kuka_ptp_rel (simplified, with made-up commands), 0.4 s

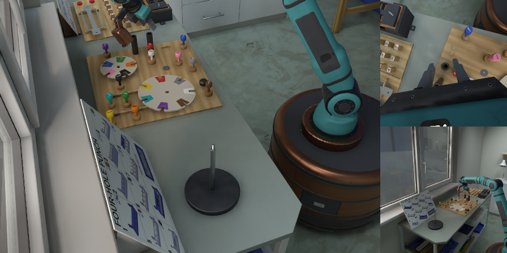R joints 26 26 76 -24 94 -54, 730 -431 128, -43 -25 -87, -50 87 0, 44. Camera 1050 970 956, -23 -68 -70, -94 35 -2

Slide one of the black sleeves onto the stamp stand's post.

PTP_REL {A1 -0.04, A2 0.41, A3 1.89, A4 0.07, A5 -2.07, A6 0.99}
